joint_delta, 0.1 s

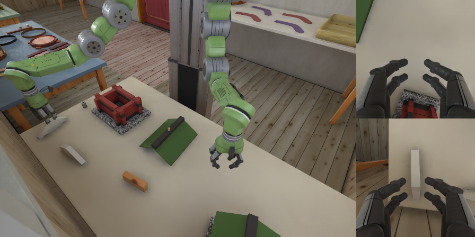R joints 27 32 9 46 146 106 28, 554 -442 77, 0 0 -100, -2 100 0, 38, tips 19 -27 147, 18 27 147, -18 27 147, -18 -27 147. L joints 35 -22 46 79 133 130 38, 364 397 111, 0 0 -100, -49 87 0, 33, tips 19 25 146, 18 -24 147, -18 -25 147, -18 25 146. Torso joints 840. Base. Camera 820 469 756, -61 -37 -70, -52 85 0

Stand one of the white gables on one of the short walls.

R500509486488511476511493t500505500i500495500m500495500r500505500 L500500500500500500500499t500500500i500500500m500500500r500499500 B500500500
